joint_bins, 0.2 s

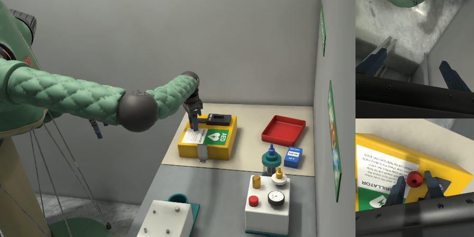R joints 81 31 -104 99 -101 73 -119, 745 -56 884, 0 0 -100, -16 99 0, 40. L joints -28 7 -14 144 2 -107 7, 327 156 809, 12 -8 -99, 18 98 -6, 110. Torso joints 780. Camera 614 -1439 1774, 4 85 -52, 99 -12 -12

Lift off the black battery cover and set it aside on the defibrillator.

130 129 128 132 123 129 140 94 128 128 128 128 128 128 128 255 128
